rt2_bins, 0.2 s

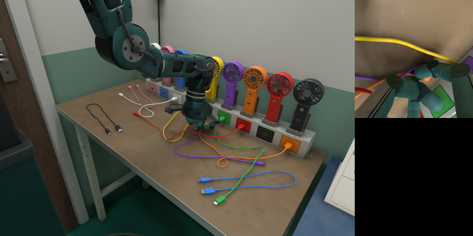R 449 -32 0, 44 4 -90, 90 7 44, 19, tips 0 29 104, 9 5 138, -12 7 137. Base. Camera -111 -419 439, 64 58 -50, 68 -73 1

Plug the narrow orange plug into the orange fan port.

0 128 128 128 128 128 128 232 128 128 129 124 126 129 128 128 128 128 128 128
